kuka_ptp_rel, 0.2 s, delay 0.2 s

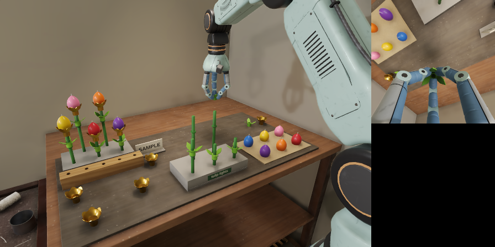R joints 34 26 75 6 70 -44, 461 -308 191, 1 -1 -100, 99 14 1, 11, tips 0 -12 146, 11 6 145, -13 8 146. Torso joints 239. Base. Camera 31 407 452, 57 -71 -41, -79 -62 -2

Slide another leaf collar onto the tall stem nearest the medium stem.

PTP_REL {A1 -3.49, A2 -5.03, A3 4.43, A4 -0.81, A5 0.61, A6 10.27}
GRIP(0.0)
